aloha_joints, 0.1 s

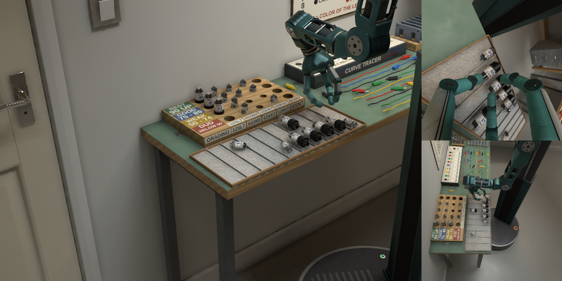R joints 61 2 91 -27 -102 -137, 149 -197 80, -20 55 -81, 48 78 41, 38, tips 0 -28 153, 23 14 152, -24 14 152. Torso joints 824. Base. Camera 588 1357 859, -4 -87 -49, -100 8 -4
[1.061, 0.031, 1.589, -0.471, -1.775, -2.395, 0.26, 0.000, -0.028, 0.153, 0.023, 0.014, 0.152, -0.024, 0.014, 0.152, 0.824, 0.000, 0.000, 0.000]

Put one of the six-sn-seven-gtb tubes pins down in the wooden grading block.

[1.062, 0.029, 1.582, -0.472, -1.766, -2.391, 0.26, 0.000, -0.027, 0.153, 0.024, 0.014, 0.152, -0.024, 0.013, 0.152, 0.824, 0.000, 0.000, 0.000]
